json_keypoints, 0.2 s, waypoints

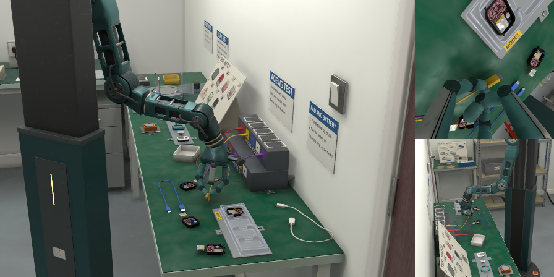R 120 -357 26, -33 0 -94, -76 60 27, 8, tips 0 -5 144, -18 -11 98, -10 6 149. Base. Camera -1230 -1051 775, 83 43 -35, 46 -89 1
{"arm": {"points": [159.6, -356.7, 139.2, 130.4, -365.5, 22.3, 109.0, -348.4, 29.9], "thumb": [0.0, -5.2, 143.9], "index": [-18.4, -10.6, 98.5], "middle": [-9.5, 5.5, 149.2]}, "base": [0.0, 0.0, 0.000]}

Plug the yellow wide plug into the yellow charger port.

{"arm": {"points": [146.5, -348.5, 138.9, 113.1, -351.1, 23.3, 99.1, -337.9, 28.8], "thumb": [0.0, 3.4, 137.6], "index": [-18.6, -10.8, 99.2], "middle": [4.8, -2.7, 139.6]}, "base": [-0.1, 0.0, 0.000]}
